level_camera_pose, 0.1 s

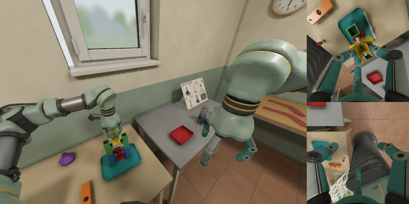R 188 278 196, 0 100 2, 11 2 -99, 104, tips 0 -60 147, 52 30 146, -52 30 147. L -206 420 384, -4 100 6, -50 -7 86, 19, tips 0 38 146, 7 -4 146, -5 -4 146. Base. Head 12 30. Camera 687, 0 50 87, 100 0 0
R547569299500600502511502401104t500500500i500500500m500500500 L448605346496600506450493586019t500500500i500500500m500500500 B500500500 E500500

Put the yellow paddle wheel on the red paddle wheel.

Rt500499500 L448605346494600505449493586004t500486496i487511491m514511490
